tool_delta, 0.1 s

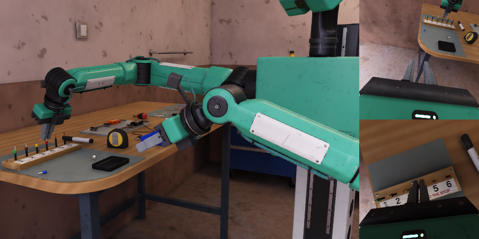R -441 269 1095, -40 86 30, 59 -1 81, 4. L -74 202 732, -77 50 39, 45 0 89, 22. Camera 1179, 0 19 98, 100 0 0

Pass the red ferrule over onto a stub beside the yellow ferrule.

R499501501499500500514 L500500500
